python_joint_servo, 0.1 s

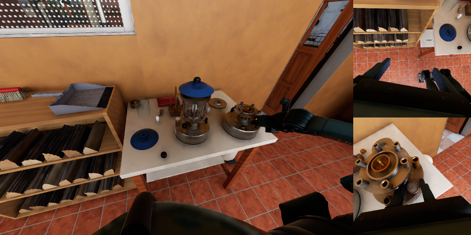R joints 92 99 -109 117 -138 45 62, 437 -517 92, 66 -25 -71, -36 -93 -1, 39. L joints 140 99 -100 130 -77 101 19, 320 380 291, 41 -11 -91, -26 -97 0, 110. Torso joints 353. Base. Camera 112 -20 491, 74 -18 -64, -23 -97 0
right.servo_j([1.608, 1.732, -1.908, 2.036, -2.411, 0.777, 1.075])
right.gripper.move(0.039)
left.servo_j([2.449, 1.728, -1.745, 2.262, -1.350, 1.769, 0.338])
left.gripper.move(0.110)
torso.move(0.353)
base.move(0.000, 0.000, 0.000)

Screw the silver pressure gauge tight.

right.servo_j([1.539, 1.780, -1.839, 1.954, -2.076, 0.562, 0.564])
left.servo_j([2.448, 1.728, -1.746, 2.261, -1.351, 1.768, 0.337])
